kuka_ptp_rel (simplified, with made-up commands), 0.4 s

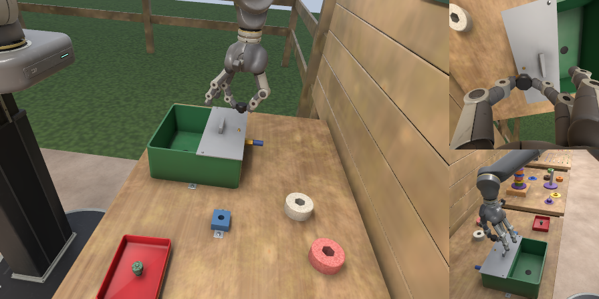R joints 17 51 41 85 -56 68 -149, 675 107 212, 0 0 -100, -96 28 0, 27, tips 0 -27 175, 30 95 176, 0 23 178, -30 94 176. Torso joints 883. Base. Camera 693 -637 565, -6 82 -58, 99 12 6

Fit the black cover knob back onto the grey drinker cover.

PTP_REL {A1 0.16, A2 0.98, A3 -0.10, A4 0.59, A5 -0.44, A6 -1.85, A7 -0.95}
GRIP(12.7)
